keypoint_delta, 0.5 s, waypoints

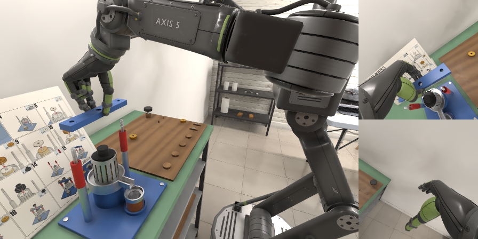R 50 1 1093, 0 100 0, -93 0 37, 96, tips 15 -12 123, 21 106 124, 4 106 125, -13 107 122, -28 104 102. L -188 167 421, 1 100 0, 94 -1 -35, 26, tips 15 -25 124, 24 -66 126, 6 -66 125, -10 -42 56, -22 -42 51. Base. Camera 416, 2 41 91, 100 -4 0

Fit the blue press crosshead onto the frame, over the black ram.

R500500500 L506487464487499504515499494t504465486i498518494m499515493r500500501l501500500 B500500500
